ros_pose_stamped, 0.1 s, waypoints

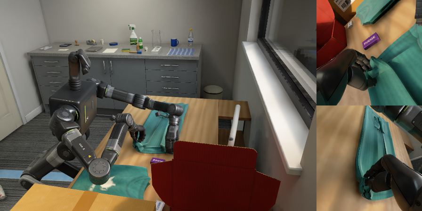R 376 -28 49, 0 0 -100, 44 90 0, 0, tips 12 40 123, 21 50 126, 3 49 126, -12 47 122, -28 49 109. L 575 -55 19, 0 0 -100, 14 99 0, 30, tips 15 -23 125, 21 -68 126, 4 -68 125, -12 -68 122, -28 -73 109. Base. Camera 661 -1213 879, -11 89 -45, 99 10 -4
right_pose: {position: {x: 0.3760, y: -0.0278, z: 0.0494}, orientation: {x: -0.225, y: -0.974, z: -0.001, w: 0.000}}
right_gripper: {position: 0.0000}
right_thumb: {thumb_x: 0.0121, thumb_y: 0.0399, thumb_z: 0.1230}
right_index: {index_x: 0.0212, index_y: 0.0503, index_z: 0.1256}
right_middle: {middle_x: 0.0028, middle_y: 0.0494, middle_z: 0.1258}
right_ring: {ring_x: -0.0122, ring_y: 0.0469, ring_z: 0.1220}
right_little: {little_x: -0.0279, little_y: 0.0492, little_z: 0.1090}
left_pose: {position: {x: 0.5750, y: -0.0548, z: 0.0187}, orientation: {x: -0.068, y: -0.998, z: 0.002, w: 0.001}}
left_gripper: {position: 0.0303}
left_thumb: {thumb_x: 0.0148, thumb_y: -0.0228, thumb_z: 0.1251}
left_index: {index_x: 0.0211, index_y: -0.0678, index_z: 0.1260}
left_middle: {middle_x: 0.0042, middle_y: -0.0684, middle_z: 0.1253}
left_ring: {ring_x: -0.0123, ring_y: -0.0685, ring_z: 0.1218}
left_little: {little_x: -0.0277, little_y: -0.0729, little_z: 0.1095}
base: {forward: 0.0000, left: 0.0000, turn_left: 0.000}

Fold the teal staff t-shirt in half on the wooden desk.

right_pose: {position: {x: 0.3762, y: -0.0277, z: 0.0494}, orientation: {x: -0.226, y: -0.974, z: 0.001, w: 0.000}}
right_thumb: {thumb_x: 0.0203, thumb_y: 0.0755, thumb_z: 0.1034}
right_index: {index_x: 0.0184, index_y: 0.0258, index_z: 0.1130}
right_middle: {middle_x: 0.0052, middle_y: 0.0376, middle_z: 0.1190}
right_ring: {ring_x: -0.0121, ring_y: 0.0475, ring_z: 0.1219}
right_little: {little_x: -0.0278, little_y: 0.0498, little_z: 0.1089}
left_pose: {position: {x: 0.5755, y: -0.0489, z: 0.0151}, orientation: {x: -0.066, y: -0.998, z: 0.000, w: -0.001}}
left_gripper: {position: 0.0147}
left_thumb: {thumb_x: 0.0148, thumb_y: -0.0310, thumb_z: 0.1243}
left_index: {index_x: 0.0212, index_y: -0.0590, index_z: 0.1255}
left_middle: {middle_x: 0.0042, middle_y: -0.0605, middle_z: 0.1252}
left_ring: {ring_x: -0.0123, ring_y: -0.0584, ring_z: 0.1219}
left_little: {little_x: -0.0278, little_y: -0.0642, little_z: 0.1095}
base: {forward: 0.0001, left: 0.0002, turn_left: 0.000}
